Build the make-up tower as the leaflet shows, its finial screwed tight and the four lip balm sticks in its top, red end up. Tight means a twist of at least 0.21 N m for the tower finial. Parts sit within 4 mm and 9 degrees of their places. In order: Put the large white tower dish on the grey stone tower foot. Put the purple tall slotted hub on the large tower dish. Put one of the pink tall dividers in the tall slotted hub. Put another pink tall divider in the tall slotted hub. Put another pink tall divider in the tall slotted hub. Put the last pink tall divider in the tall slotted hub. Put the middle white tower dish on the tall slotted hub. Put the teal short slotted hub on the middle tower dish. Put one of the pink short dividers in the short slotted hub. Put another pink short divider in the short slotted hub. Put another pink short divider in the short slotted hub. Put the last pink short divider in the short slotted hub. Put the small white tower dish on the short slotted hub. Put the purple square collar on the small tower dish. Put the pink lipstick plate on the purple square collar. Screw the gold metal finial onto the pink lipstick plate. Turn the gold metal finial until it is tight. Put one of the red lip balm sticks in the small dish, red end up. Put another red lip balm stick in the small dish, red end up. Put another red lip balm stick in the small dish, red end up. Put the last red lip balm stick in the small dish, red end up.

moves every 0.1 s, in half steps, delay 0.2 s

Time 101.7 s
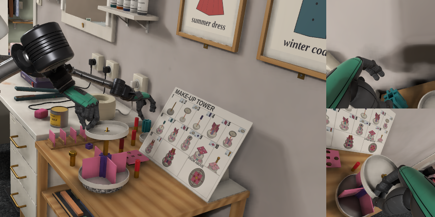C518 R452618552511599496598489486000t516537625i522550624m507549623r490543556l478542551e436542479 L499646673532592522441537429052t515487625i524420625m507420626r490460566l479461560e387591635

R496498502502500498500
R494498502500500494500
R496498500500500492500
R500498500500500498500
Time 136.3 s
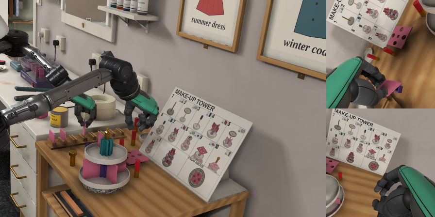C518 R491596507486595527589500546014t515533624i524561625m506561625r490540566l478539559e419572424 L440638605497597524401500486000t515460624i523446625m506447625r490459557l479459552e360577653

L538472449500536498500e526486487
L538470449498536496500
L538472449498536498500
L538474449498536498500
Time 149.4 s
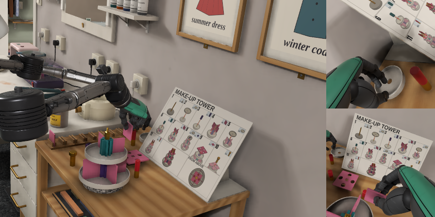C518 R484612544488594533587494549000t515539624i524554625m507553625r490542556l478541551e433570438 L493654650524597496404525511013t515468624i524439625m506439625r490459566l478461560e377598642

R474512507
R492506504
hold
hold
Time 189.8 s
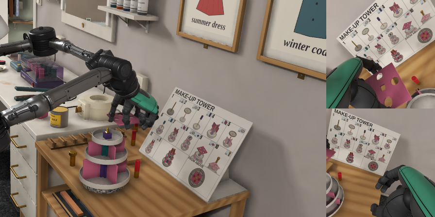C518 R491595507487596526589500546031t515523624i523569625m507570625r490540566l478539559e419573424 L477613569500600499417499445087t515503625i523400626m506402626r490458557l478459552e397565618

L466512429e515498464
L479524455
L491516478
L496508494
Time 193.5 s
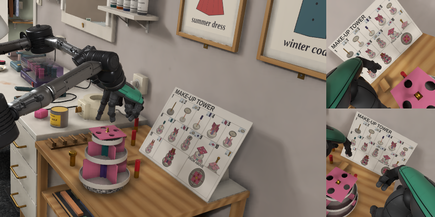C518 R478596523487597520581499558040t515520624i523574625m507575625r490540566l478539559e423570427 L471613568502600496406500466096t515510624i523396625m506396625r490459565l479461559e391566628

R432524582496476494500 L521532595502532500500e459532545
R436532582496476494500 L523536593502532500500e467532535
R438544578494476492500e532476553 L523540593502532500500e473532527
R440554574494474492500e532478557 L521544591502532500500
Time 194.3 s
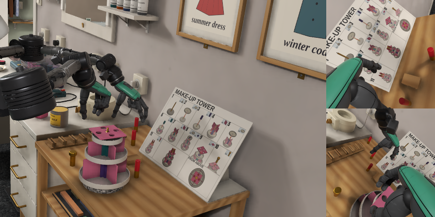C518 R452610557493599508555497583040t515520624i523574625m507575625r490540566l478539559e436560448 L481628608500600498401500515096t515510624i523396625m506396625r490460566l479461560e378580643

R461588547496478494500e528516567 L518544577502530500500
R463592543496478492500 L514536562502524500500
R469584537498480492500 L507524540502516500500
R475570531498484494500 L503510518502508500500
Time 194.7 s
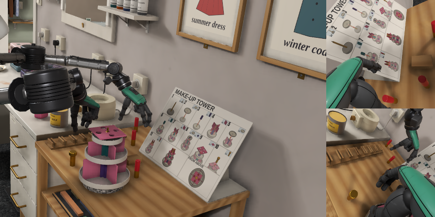C518 R442627569496600503540499592040t515519624i523574625m507575625r490540566l478539559e443562462 L486639626499600498407500537096t515510624i523396625m506396625r490460566l479461560e381588641

R485546520500490496500
R492520508
R498504500500500500500
hold
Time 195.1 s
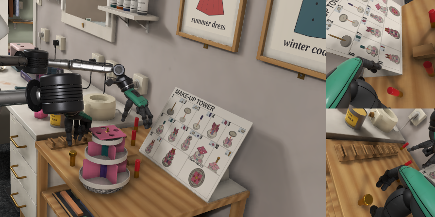C518 R437643576500600500528500596040t515519624i523574625m507575625r490540566l478539559e447567473 L487642631499600499410500544096t515510624i523396625m506396625r490460566l479461560e384590638

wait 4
L500498500
hold
hold
hold
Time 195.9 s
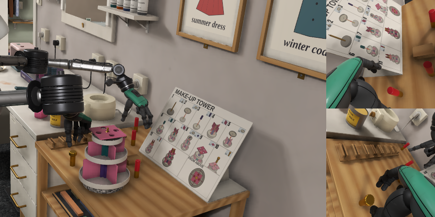C518 R437643576500600500528500596040t515519624i523574625m507575625r490540566l478539559e447568473 L487642631500600499410500544096t515510624i523396625m506396625r490460566l479461560e384590638

R500516500 Lt500493501i501505501m500505500
R500532498e504512504 Lt500487501i501511501m500511500
R498536498e504516506 Lt500487500i500511500m500512500
R500532500e504516504 Lt500490500i500509499m500512500
R500530500e502514508 Lt500490500i500509499m500512500
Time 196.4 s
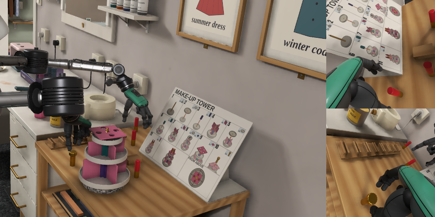C518 R437648576500600500528500596040t515519624i523574625m507575625r490540566l478539559e447569474 L487642631500600499410500544081t515501625i524405626m506404625r490460566l479461560e384590638

R498530500e504518504 Lt500487500i500511500m500512500
R500516500e502512502 Lt500489500i500512500m500512500
Lt500490500i500512500m500512500
R500498500 Lt500491500i500511500m500505500
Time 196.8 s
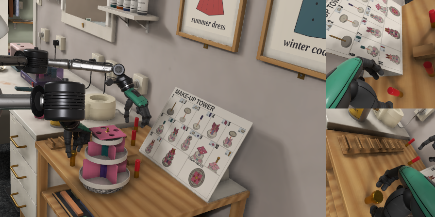C518 R437654576500600500528500596040t515519624i523574625m507575625r490540566l478539559e448573475 L487642631500600499410500544053t515487625i524418625m506419625r490460566l479461560e384590638

Lt500498500i500505500m500505500
Lt500497500i500504500m500504500
Lt500498499m500502499
Rt500506500i500495500m500495500 Lt500498500m500502500
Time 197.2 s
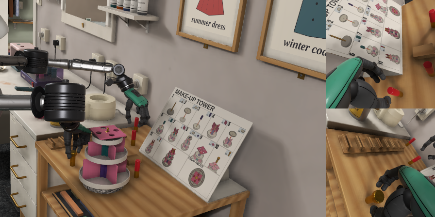C518 R437654576500600500528500596040t515519624i523574625m507575625r490540566l478539559e448573475 L487642631500600499410500544035t515479625i524429625m506428626r490460566l479461560e384590638

Lt500497500i500502500m500502500
R500498500t500506500i500495500m500495500 Lt500493499i500503499m500504499r500499498l500500498
Rt500504500i500495500m500495500 Lt500499500i500499500m501500500r501500500l500501500
Rt500504500i500495500m500495500 Li500499500m500499500r500500501l500500501
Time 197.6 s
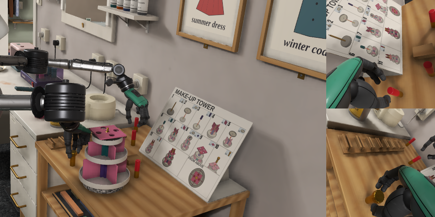C518 R437654576500600500528500596031t515524624i523570625m507571625r490540566l478539559e448573475 L487642631500600499410500544029t515476625i524432625m506431625r490460566l479461559e384590638

Rt500504500i500495500m500494500 Ll500500501
Rt500504500i500495500m500494500
Rt500501500i500499500m500499500
Rt501509498i500496499m499497498r500500499l501500499
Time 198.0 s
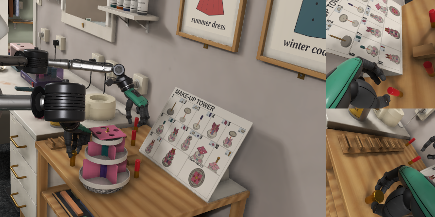C518 R437654576501600500528500596023t515527625i524565626m507565626r490540566l478539559e448573475 L487642631500600499410500544029t515475624i524431625m506431625r490460566l479461560e384590638

Rt502518494i499493497m499493496r500500497l501501497
Rt502523492i499490496m499490495
Rt502521493m500491496r500500497
R500486500i498489497m500489496r500500497l501500498
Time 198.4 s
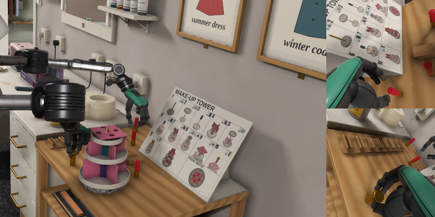C518 R437654576501600500528500596020t515529624i524564625m506564625r490540564l479540557e448573475 L487642631500600499410500544029t515475625i524431625m506431625r490460566l478461560e384590638

R502464500l501500498
R512440498500504500500r500500497l500500498
R528424495500510500500
R542414493500512500500t501521493r500501497l500500498
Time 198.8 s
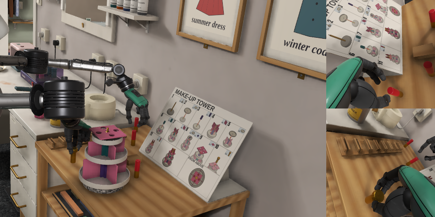C518 R437649576501600500528500596019t515530624i524564625m506564625r490540561l479540555e448571475 L487642631499600499410500544029t515475625i524431625m506431625r490460566l478461560e384590638

R548408493500514500500
R552408492500516500500e483458476
R552408494500516500500r500501498l500501498
R552408490500516500500
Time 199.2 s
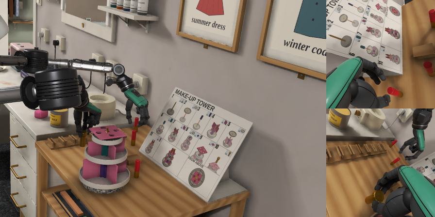C518 R446631574501600500538499593019t515530624i524564625m506564625r490541558l479540553e445563469 L487642631500600499410500544029t515475625i524431625m506431625r490460566l478461560e384590638

R552408484500516500500
R549414469498516500500r500502499l500501500
R548426449498516500500
R544442429500518500500e476490443
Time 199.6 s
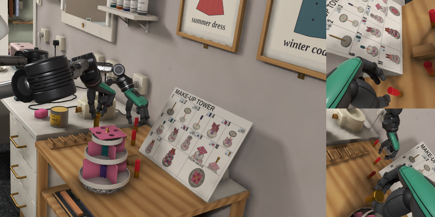C518 R458611571500600501549499587019t515530624i524564625m506564625r490542556l478541551e442557465 L487642631500600499410500544029t515475625i524431625m506431625r490460566l478461560e384590638

R537456415500516500500e472498431
R528474421500514500500
R520500441498510500500
R513512468
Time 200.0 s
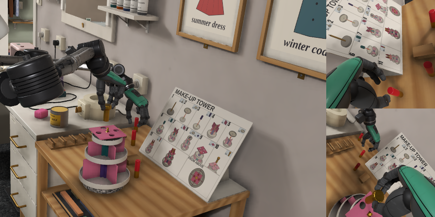C518 R466600555500600501559499581019t515530624i524564625m506564625r490543556l478542551e437555453 L487642631500600499410500544029t515475625i524431625m506431625r490460566l478461560e384590638

R506508488498502500500
R500502498
L500498500
hold
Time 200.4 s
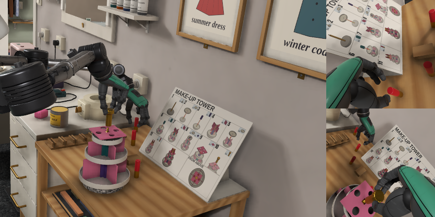C518 R469601549500600500562500579019t515530624i524564625m506564625r490543556l478542551e435557447 L487642631499600499410500544029t515475625i524431625m506431625r490460566l478461560e384590638

hold
R498500498502500500500
R498502498
R498506498
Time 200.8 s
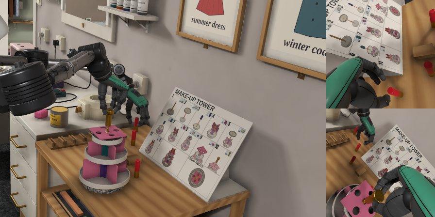C518 R469601549500600500562500579019t515530624i524564625m506564625r490543556l478542551e435557447 L487642631500600499410500544029t515475625i524431625m506431625r490460566l478461560e384590638

R500510498
R500512500
R500512500
R498512500
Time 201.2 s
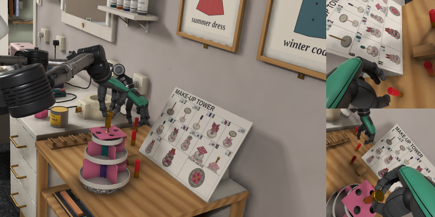C518 R468603549500600501562499579019t515530624i524564625m506564625r490543556l478542551e435558446 L487642631500600499410500544029t515475625i524431625m506431625r490460566l478461560e384590638

R498518500500500500500
R500518500
hold
hold
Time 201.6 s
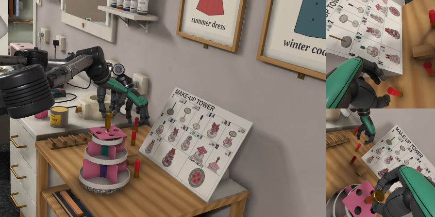C518 R468605549501600501562499579019t515530624i524564625m506564625r490543556l478542551e435559446 L487642631500600499410500544029t515475625i524431625m506431625r490460566l478461560e384590638

hold
R500502498500524500500
R500502498500552500500t502519494m500491497
R498502498500580500500t502518494e501456540
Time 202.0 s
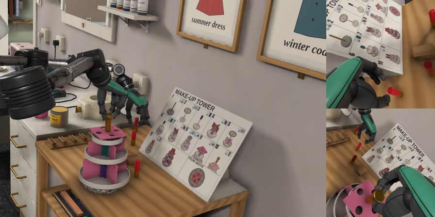C518 R468605549501600501563499577019t515530624i524564625m506564625r490543556l478542551e435559446 L487642631500600499410500544029t515475625i524431625m506431625r490460566l478461560e384590638

R498502500500600500500i498490497
R500502500500610500500t502517495
R500502500498610500500e509452604
R500500500498610500500
